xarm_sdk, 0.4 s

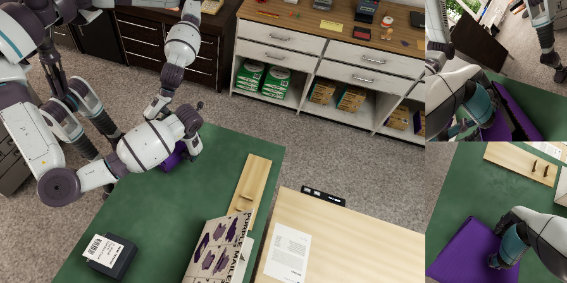R 566 -58 931, -67 20 -72, 69 -20 -70, 60, tips 21 16 153, 30 96 154, 6 98 154. L 451 -19 939, 26 -13 -96, 53 85 3, 0, tips 29 -54 100, 26 -61 154, 8 -54 93. Base. Camera 903 -651 1879, -19 56 -81, 94 35 3
right.set_servo_cartesian([565.6, -57.6, 931.3, -135.8, -0.1, 73.6])
right.set_gripper_position(432)
right.move_thumb(20.5, 16.0, 153.0)
right.move_index(30.1, 95.5, 154.0)
right.move_middle(5.8, 98.2, 154.1)
left.set_servo_cartesian([451.4, -19.2, 939.0, 178.3, 16.7, 147.7])
left.set_gripper_position(0)
left.move_thumb(29.4, -54.1, 100.0)
left.move_index(25.6, -60.7, 153.9)
left.move_middle(8.2, -54.2, 93.0)
base.move(0.0, 0.0, 0.0)

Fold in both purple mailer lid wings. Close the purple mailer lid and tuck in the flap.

right.set_servo_cartesian([562.2, -56.8, 926.5, -136.8, 0.1, 73.6])
right.set_gripper_position(414)
right.move_thumb(22.6, 20.0, 153.5)
right.move_index(30.2, 98.5, 154.5)
right.move_middle(5.8, 98.3, 154.0)
left.set_servo_cartesian([452.7, -19.2, 940.5, 178.0, 17.1, 147.4])
left.move_thumb(29.5, -54.7, 100.0)
left.move_index(25.6, -60.6, 152.9)
left.move_middle(8.2, -54.6, 93.2)
base.move(0.2, -0.1, 0.0)
